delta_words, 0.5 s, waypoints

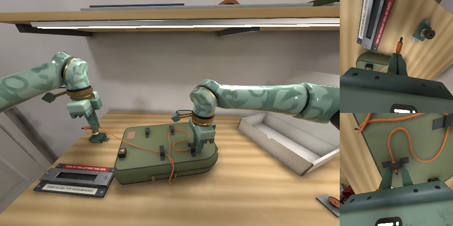R 103 337 297, 0 100 0, -14 0 99, 24. L -289 275 346, 0 100 -1, -14 0 99, 2. Base. Head 0 32. Camera 1255, 0 53 85, 100 0 0

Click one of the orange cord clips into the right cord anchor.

R down 1 tipaway 0 close 24 L right 0 tipaway 0 close 2 B500500500
